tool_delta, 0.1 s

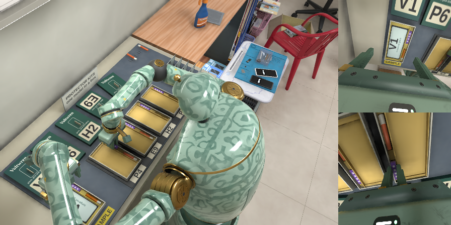R -117 1033 630, 0 100 -1, -49 -1 -87, 12. L -238 920 387, 1 100 -1, 50 1 86, 110. Base. Camera 1898, 8 78 62, 99 -11 0

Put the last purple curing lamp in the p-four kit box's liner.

R500500500500500500496 L500500500 B500500500
